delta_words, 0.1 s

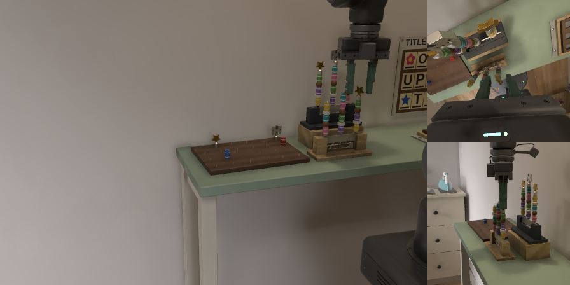R 348 256 1129, 0 100 0, 100 0 -2, 34. Camera 1262, 0 33 95, 100 1 0

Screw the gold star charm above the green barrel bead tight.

R up 1 away 1 ccw 2 close 30
